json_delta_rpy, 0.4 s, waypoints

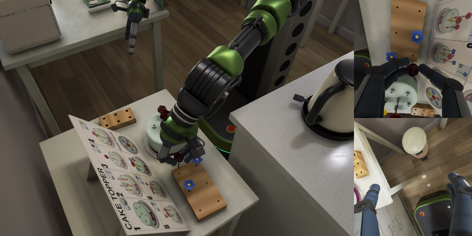R 513 -112 108, 36 13 -92, -36 -89 -27, 126, tips 0 -75 146, 12 74 147, -12 74 147. L 622 400 110, -1 3 -100, 100 -4 -1, 18, tips 0 19 144, 12 -14 145, -12 -18 146. Base. Camera 830 725 730, -34 -55 -77, -85 53 0

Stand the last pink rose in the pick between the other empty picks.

{"right": {"position": {"x": 0.2, "y": -0.2, "z": -0.1}, "index": {"index_x": 0.0, "index_y": -0.1, "index_z": 0.0}, "middle": {"middle_x": 0.0, "middle_y": -0.1, "middle_z": 0.0}}, "left": {"position": {"x": -4.0, "y": -46.0, "z": 28.8}, "rotation": {"roll": 0.3, "pitch": 0.2, "yaw": -30.4}, "grip": 0.02, "thumb": {"thumb_x": 0.0, "thumb_y": -5.0, "thumb_z": -1.0}, "index": {"index_x": 0.0, "index_y": -0.1, "index_z": -0.1}, "middle": {"middle_x": 0.0, "middle_y": 7.0, "middle_z": -2.0}}, "base": {"forward": 0.0, "left": 0.1, "turn_left": 0.0}}
